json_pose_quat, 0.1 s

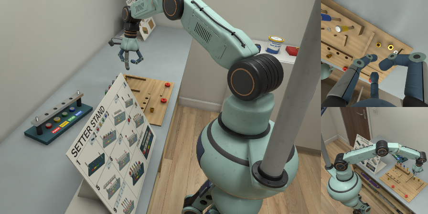R 492 -421 115, 0 16 -99, -5 -99 -16, 10, tips 0 0 146, 16 10 109, -17 10 108. Base. Camera 172 728 688, 10 -83 -56, -98 -18 10
{"arm": {"position": [0.492, -0.421, 0.115], "rotation": [0.082, -0.996, 0.024, 0.003], "gripper": 0.010, "thumb": [0.000, 0.000, 0.146], "index": [0.016, 0.010, 0.109], "middle": [-0.017, 0.010, 0.108]}, "base": [0.000, 0.000, 0.000]}

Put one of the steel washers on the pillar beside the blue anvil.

{"arm": {"position": [0.494, -0.429, 0.113], "rotation": [0.077, -0.992, 0.099, -0.002], "index": [0.017, 0.009, 0.109], "middle": [-0.016, 0.009, 0.109]}}
